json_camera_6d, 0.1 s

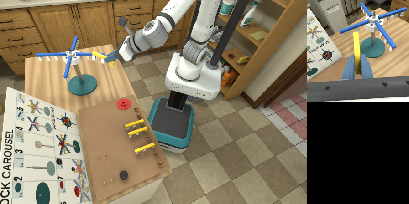R -183 -179 660, -85 24 48, 16 -74 65, 11. Base. Camera 1605, 9 -60 -80
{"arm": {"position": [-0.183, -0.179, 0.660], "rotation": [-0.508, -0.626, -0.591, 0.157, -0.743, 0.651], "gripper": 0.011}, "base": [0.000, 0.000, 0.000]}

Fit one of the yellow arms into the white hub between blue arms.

{"arm": {"position": [-0.217, -0.209, 0.664], "rotation": [-0.519, -0.684, -0.513, 0.320, -0.711, 0.626], "gripper": 0.000}, "base": [0.000, 0.000, 0.000]}
